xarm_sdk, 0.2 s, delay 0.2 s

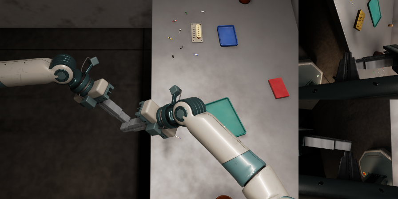R 403 -340 96, 19 69 -69, -37 -61 -71, 0. L 435 -340 91, -36 -60 -71, -21 -69 69, 0. Camera 7 -387 1050, 45 -4 -89, -11 -99 -2
right.set_servo_cartesian([403.2, -340.4, 96.2, -134.5, 8.1, -23.1])
right.set_gripper_position(2)
left.set_servo_cartesian([434.9, -340.2, 90.7, 135.6, 7.1, -24.0])
left.set_gripper_position(0)

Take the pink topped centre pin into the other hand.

right.set_servo_cartesian([403.2, -340.2, 96.1, -134.5, 8.2, -23.1])
right.set_gripper_position(225)
left.set_servo_cartesian([435.0, -340.2, 90.5, 135.6, 7.0, -24.0])
left.set_gripper_position(3)
